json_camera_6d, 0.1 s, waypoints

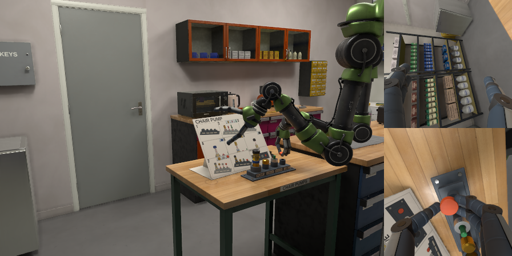R 511 139 1568, 2 98 19, 31 18 -94, 22, tips 0 -20 144, 12 20 146, -12 20 146. L 134 -10 1158, -91 32 25, 36 93 11, 126, tips 0 75 145, 12 -74 147, -12 -74 147. Base. Camera 537, -2 -98 -19
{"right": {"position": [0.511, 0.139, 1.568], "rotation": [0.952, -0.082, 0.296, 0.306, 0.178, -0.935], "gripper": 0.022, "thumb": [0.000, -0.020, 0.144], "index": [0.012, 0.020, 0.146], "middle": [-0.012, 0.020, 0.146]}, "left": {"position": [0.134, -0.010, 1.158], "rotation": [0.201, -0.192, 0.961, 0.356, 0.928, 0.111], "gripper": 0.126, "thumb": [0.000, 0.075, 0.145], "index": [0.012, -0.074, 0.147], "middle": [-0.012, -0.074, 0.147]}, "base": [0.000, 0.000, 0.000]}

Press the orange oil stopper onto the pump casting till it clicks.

{"right": {"position": [0.509, 0.145, 1.556], "rotation": [0.947, -0.084, 0.310, 0.320, 0.169, -0.932], "gripper": 0.008, "thumb": [0.000, 0.002, 0.134], "index": [0.012, 0.000, 0.139], "middle": [-0.012, -0.001, 0.138]}, "left": {"position": [0.134, -0.010, 1.159], "rotation": [0.201, -0.191, 0.961, 0.361, 0.926, 0.109], "gripper": 0.126, "thumb": [0.000, 0.075, 0.145], "index": [0.012, -0.074, 0.147], "middle": [-0.012, -0.074, 0.147]}, "base": [0.000, 0.000, 0.000]}
